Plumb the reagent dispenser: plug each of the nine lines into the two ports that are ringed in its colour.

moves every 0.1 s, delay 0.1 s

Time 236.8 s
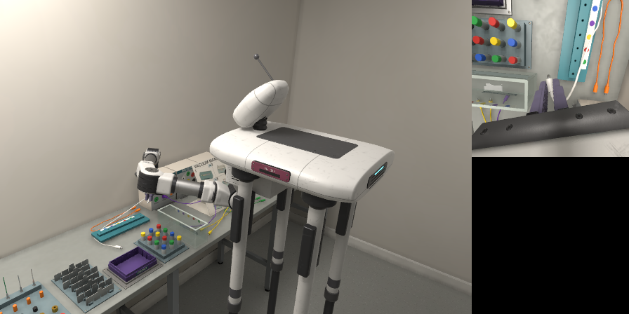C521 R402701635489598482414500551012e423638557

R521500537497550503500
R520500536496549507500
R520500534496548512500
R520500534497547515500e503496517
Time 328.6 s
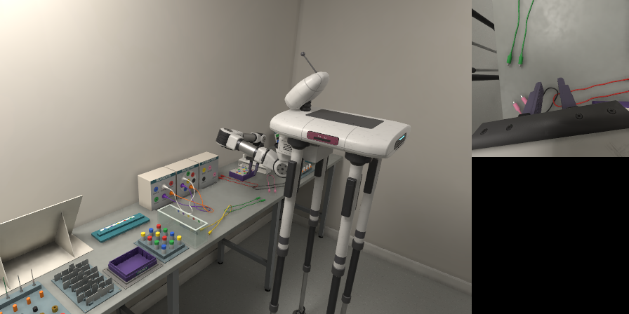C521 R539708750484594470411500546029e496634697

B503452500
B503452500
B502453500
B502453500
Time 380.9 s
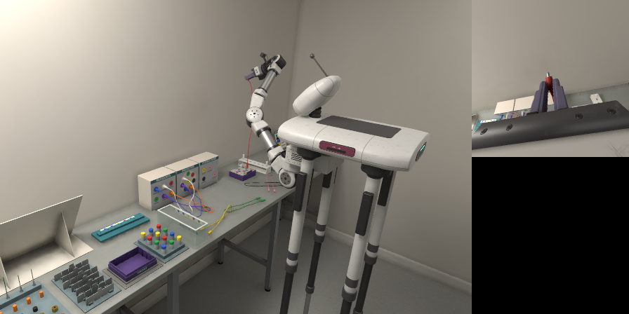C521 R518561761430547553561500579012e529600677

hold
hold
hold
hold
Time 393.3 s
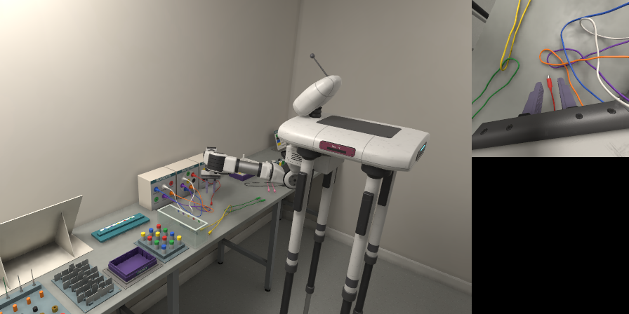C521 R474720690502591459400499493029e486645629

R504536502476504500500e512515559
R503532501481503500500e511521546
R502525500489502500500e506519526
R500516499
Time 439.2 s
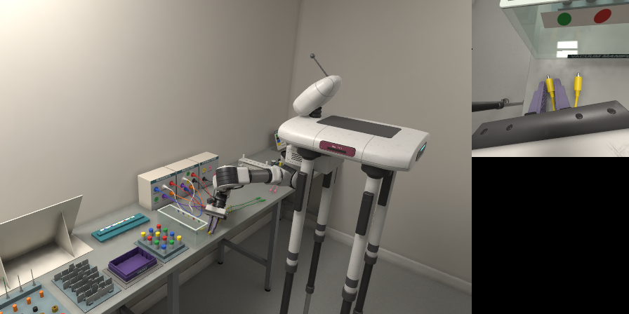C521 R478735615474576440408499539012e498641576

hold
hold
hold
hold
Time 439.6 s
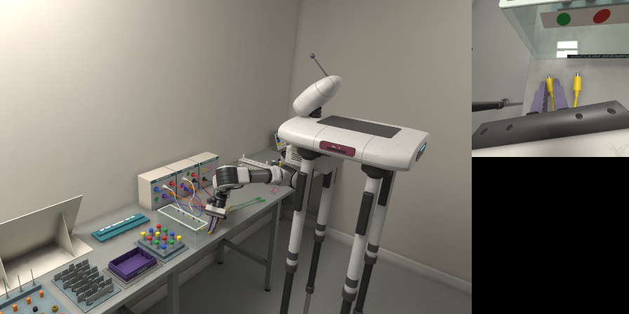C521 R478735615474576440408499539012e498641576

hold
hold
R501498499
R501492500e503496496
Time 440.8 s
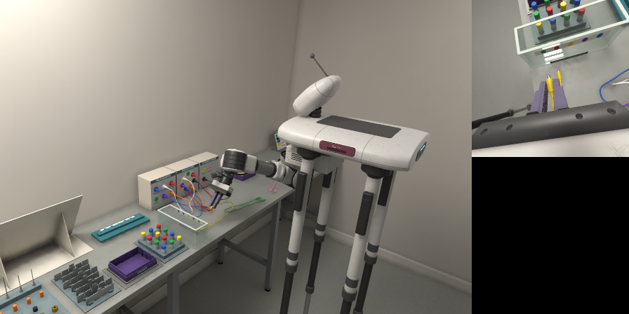C521 R481699631455578456430500571012e506620574

R505442537501527499500e508496491
R505442537500527499500e506497493
R505442537500527499500e506493496
R506441537501527499500e507489498
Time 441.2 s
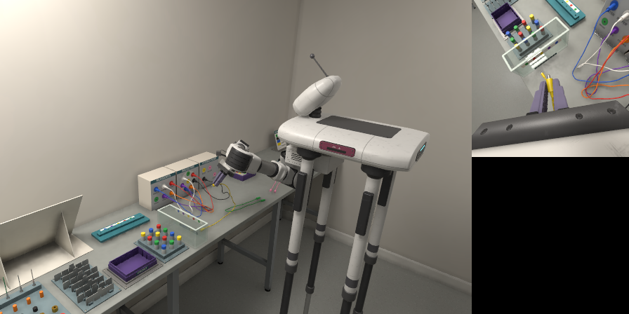C521 R483675646443579476462501593012e510617572

R506441537501526499500e504491501
R505442536501525500500
R506444534500523502500
R507445532500522503500
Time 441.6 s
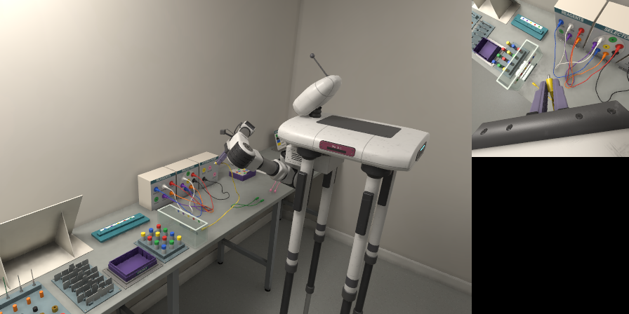C521 R485651661438579498497500600012e511612573

R509447530501519505500
R509448528502517506500e496493514
R510449527502515507500e487502520
R510450526503515508500e488502522
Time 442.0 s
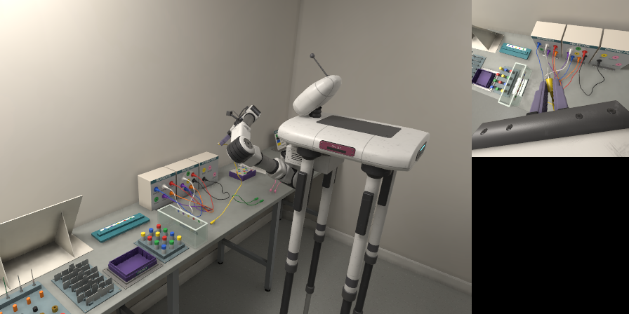C521 R489629673434573515523500597012e508610579

R510452526503514508500e494494519
R510451526503513508500e500487517
R510452527504512508500
R509454528504511507500
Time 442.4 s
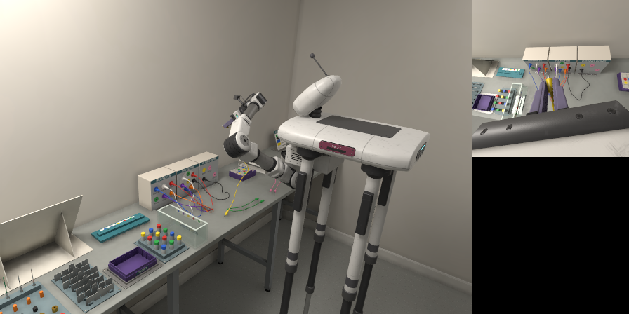C521 R493609684430565531541500591012e507606587

R508456529504510507500
R508457530505509507500e497490527
R508457530505508507500e493495533
R507459530505508507500e497493530
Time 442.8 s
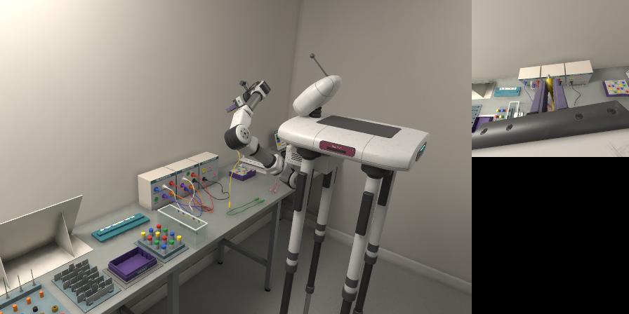C521 R496591696429556544553500585012e506601598

R506463527504507506500e501492525
R506468522504506505500e499495523
R505477516503504504500e497499520
R502485511502503503500e497500514
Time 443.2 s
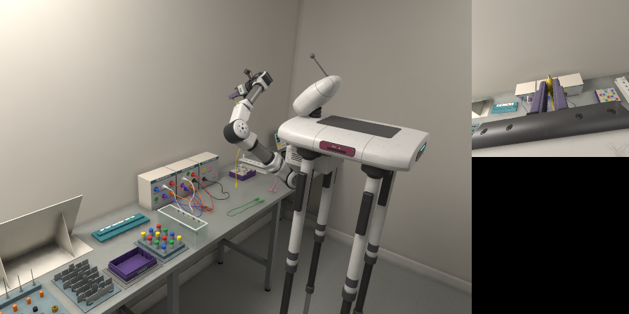C521 R498578706430548552560500580012e505599608

R501493506e499501507
hold
hold
hold
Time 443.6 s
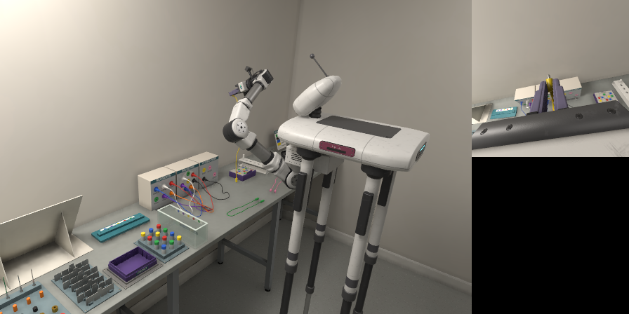C521 R498576707430547553561501579012e505599609

hold
hold
hold
hold
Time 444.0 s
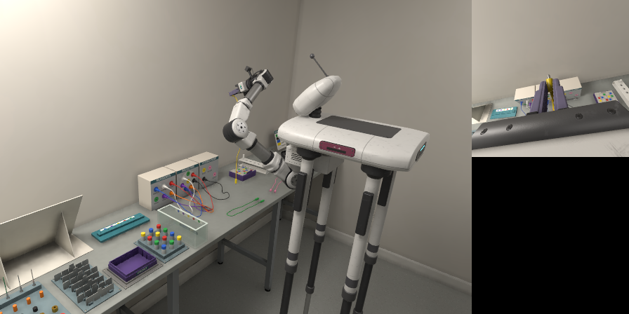C521 R498576707430547553561501579012e505599609

hold
hold
hold
hold
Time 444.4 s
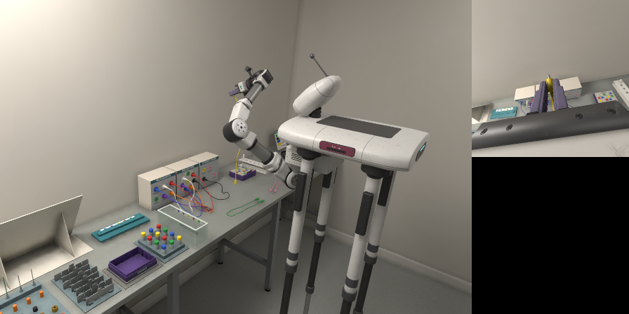C521 R498576707430547553561501579012e505599609

hold
hold
hold
hold
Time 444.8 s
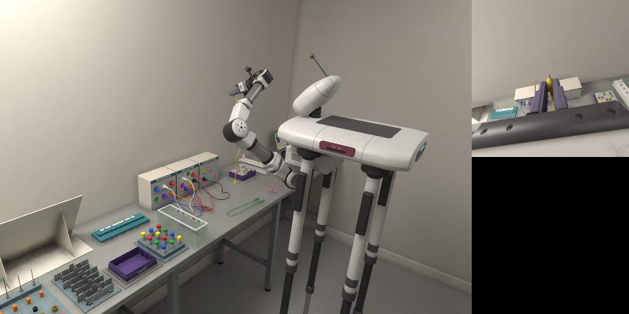C521 R498576707430547553561501579012e505599609

hold
hold
hold
hold
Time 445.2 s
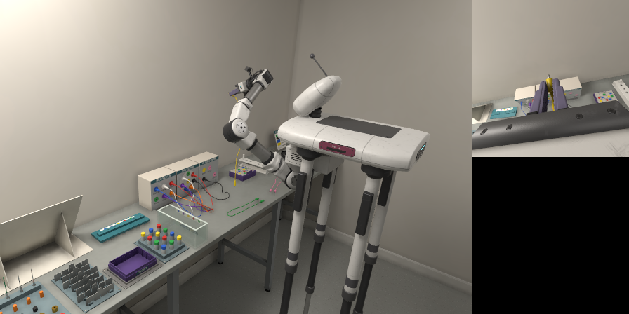C521 R498576707430547553561501579012e505599609

hold
hold
hold
hold
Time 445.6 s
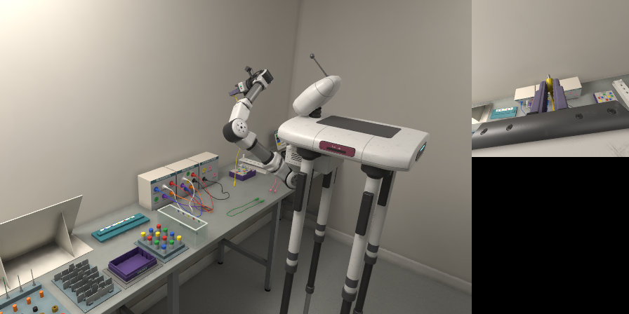C521 R498576707430547553561501579012e505599609

hold
hold
hold
hold
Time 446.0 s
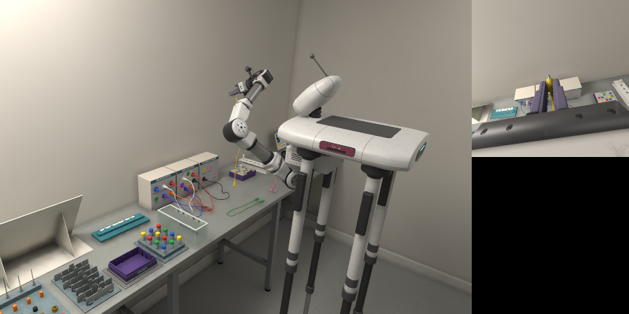C521 R498576707430547553561501579012e505599609

hold
hold
hold
hold
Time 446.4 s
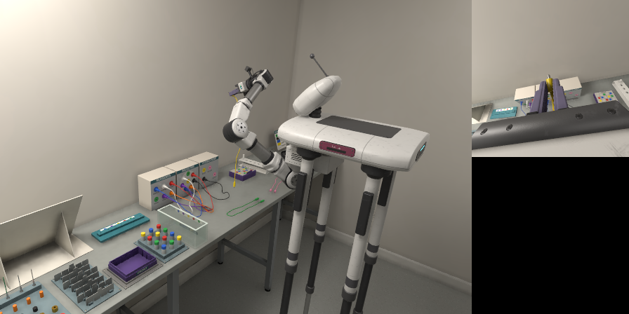C521 R498576707430547553561501579012e505599609

hold
hold
hold
hold
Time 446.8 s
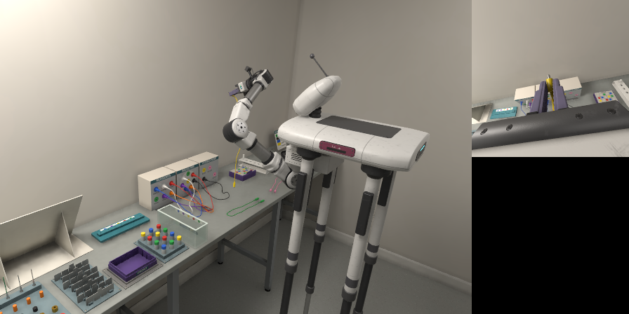C521 R498576707430547553561501579012e505599609

hold
hold
hold
hold
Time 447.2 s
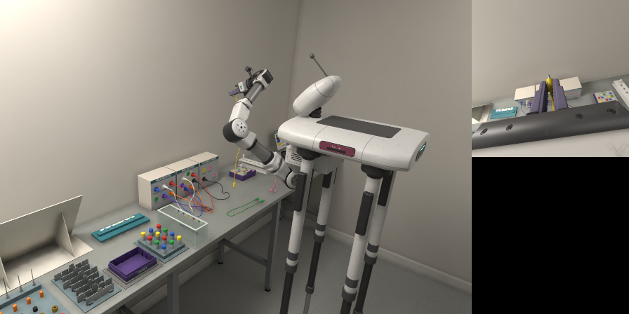C521 R498576707430547553561501579012e505599609

hold
hold
hold
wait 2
R501499501
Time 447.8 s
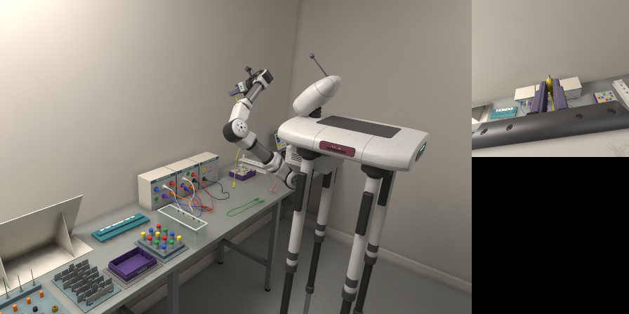C521 R498576707430547553561501579012e505599609

R503499502
R506500505e498501510
R510501508e497502516
R516504513e497501522
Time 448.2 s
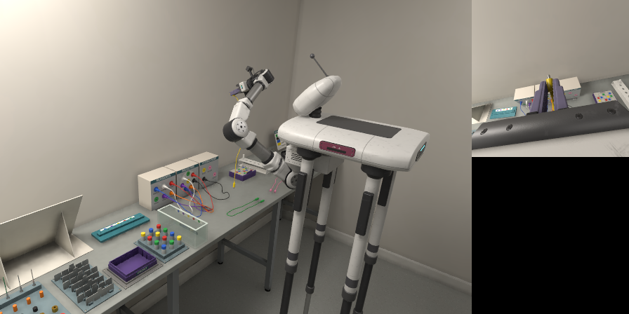C521 R500576709430547553561500579012e504599613

R520509517500500499500e499500526
R523516522499500498500e500501529
R524522525498500498500e501502530
R522526529498500498500e502502530
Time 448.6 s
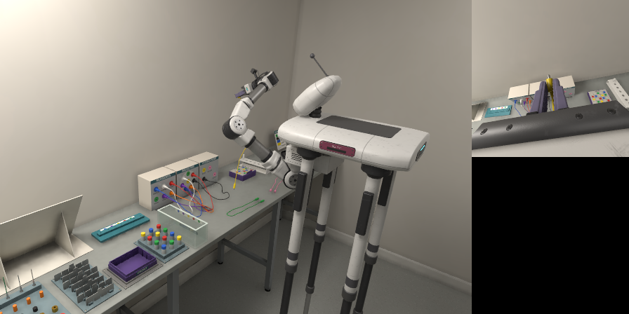C521 R508582718431549553561500580012e503599624

R517528531498500498500e502502528
R509528533e501504525
R502528533e496514528
R491529532e491523527
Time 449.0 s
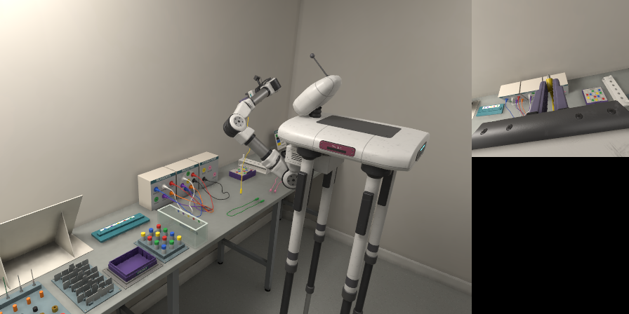C521 R512593732431551552560500580012e503602636

R482529530501501500500e489524518
R471529524501501501500e488522505
R464529519e486522497
R458534513e484525493
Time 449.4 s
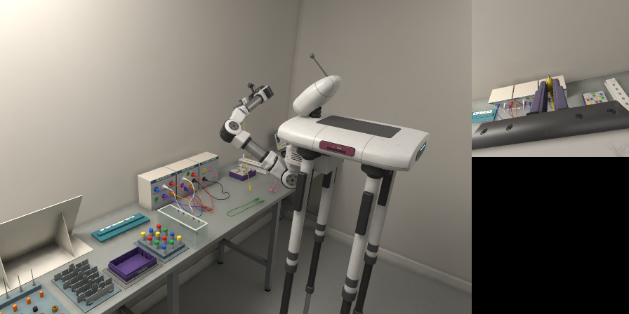C521 R498607742431550553561500579012e498611640

R456539509499500499500e483528489
R456547504498500497500e483531487
R457551500496500495500e484532485
R460554495496500494500e485532483
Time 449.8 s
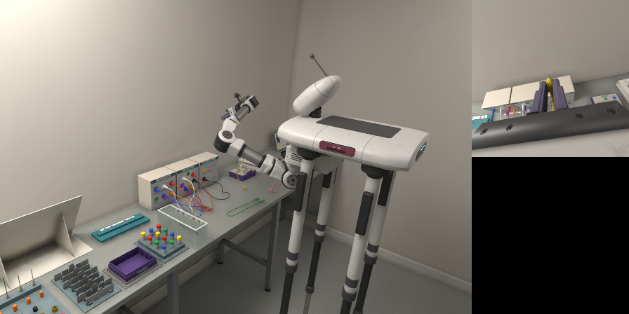C521 R482624743434555551561500579012e491624635

R462554491495500495500e487529480
R465553487495500495500e490523477
R468551485496500495500
R472548483497500495500
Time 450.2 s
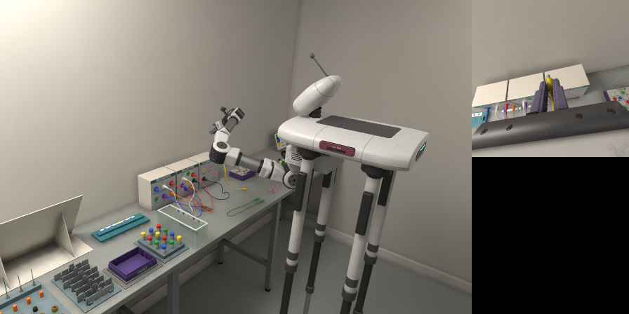C521 R467646738438562547561500580012e487635625

R477544482497500496500
R482541480497500496500
R486539480497500497500e497522480
R487539479497500497500e498523480
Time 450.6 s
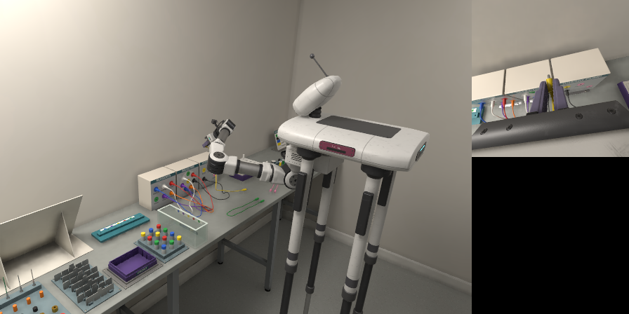C521 R459663729441567545561500580012e486644616

R488540479497500497500e499522480
R489539479497500497500e500520479
R490539479497500496500e500521480
R490539478497500496500
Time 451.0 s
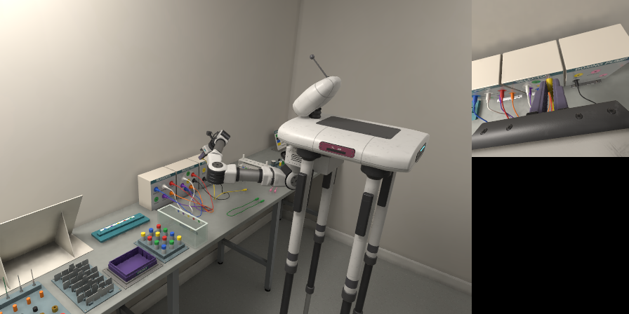C521 R454681719445573542560500580012e486653607

R489539479498500497500
R489540481498500498500
R488538485498500497500
R487536492498500498500
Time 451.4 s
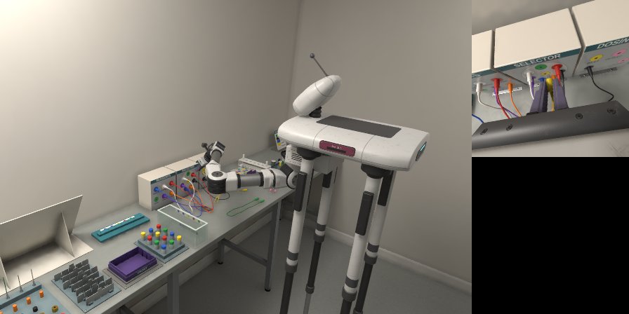C521 R450696712448575540561499580012e488661600

R486534500498500499500e501517503
R487532506e501519506
R489529508
R493522506
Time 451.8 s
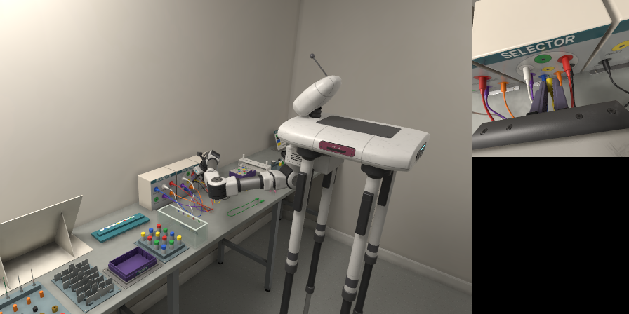C521 R444709713449577539561500580012e488668602

R497514503
R500507501
hold
R500500500
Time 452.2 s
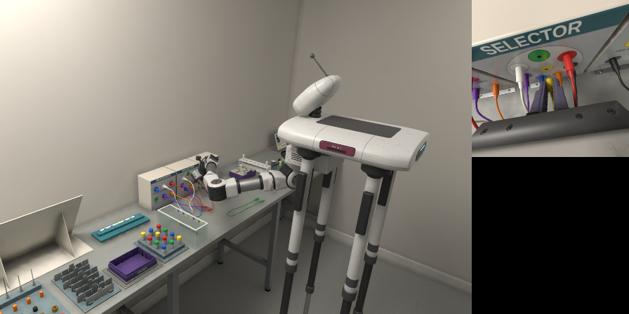C521 R444713714449576539560500580012e488670603

hold
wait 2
R499499500
R496498500
R495499501
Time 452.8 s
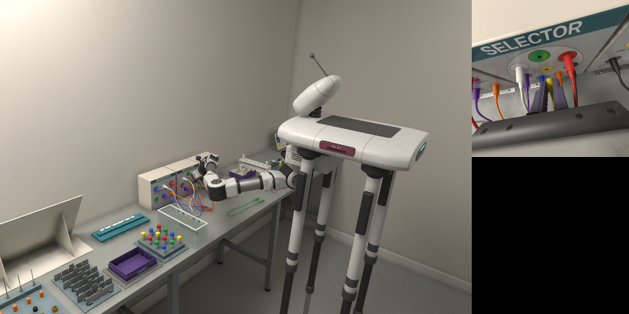C521 R443713714449577539560500580012e488669603

R495499503
R496500504
R496500504
R496500503
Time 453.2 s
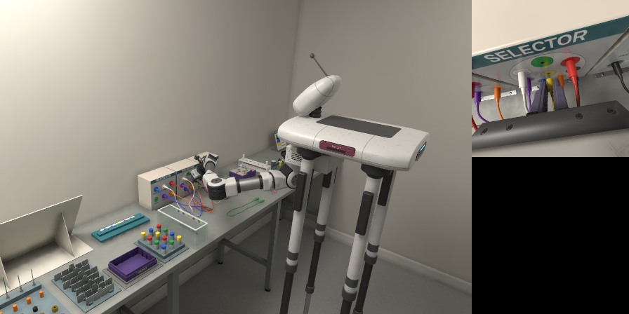C521 R441713715449577539560500580012e488669605

R496500504
R495500504
R494500504
R493500505
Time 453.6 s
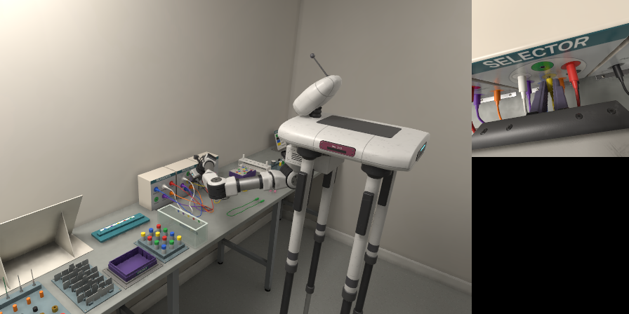C521 R440713716450577538561500580012e487669606

R492501506
R491501507
R491501507
hold
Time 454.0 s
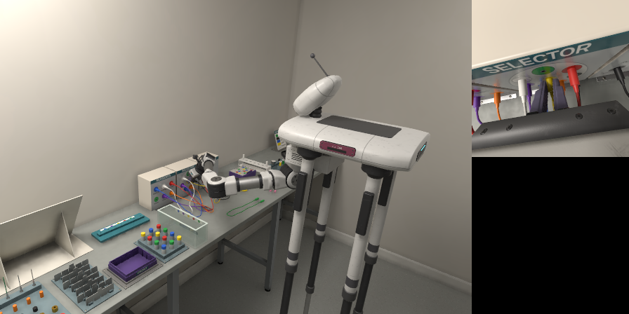C521 R439713717450578538560500580012e487668607

R499502501500500500500
R499501501501500501500
hold
hold
